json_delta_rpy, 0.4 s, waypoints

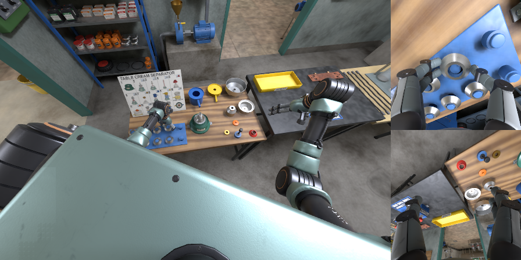R 608 -262 334, 27 3 -96, -9 100 0, 126, tips 0 -75 146, 12 74 147, -12 74 147. L 452 366 47, 0 2 -100, -17 -99 -2, 53, tips 0 35 146, 12 -34 147, -12 -35 147. Base. Camera 114 24 871, 42 17 -89, 37 -93 0

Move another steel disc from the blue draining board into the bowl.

{"right": {"position": {"x": 0.1, "y": -0.8, "z": -0.1}, "rotation": {"roll": -0.2, "pitch": -0.2, "yaw": 0.0}, "middle": {"middle_x": 0.0, "middle_y": -0.1, "middle_z": 0.0}}, "left": {"position": {"x": 14.7, "y": -37.9, "z": 69.6}, "rotation": {"roll": 0.1, "pitch": 0.0, "yaw": 0.2}, "grip": 0.30, "thumb": {"thumb_x": 0.0, "thumb_y": -10.1, "thumb_z": -1.8}, "index": {"index_x": 0.0, "index_y": 8.0, "index_z": -1.0}, "middle": {"middle_x": 0.0, "middle_y": 9.0, "middle_z": -1.0}}, "base": {"forward": 0.6, "left": -0.3, "turn_left": 0.0}}
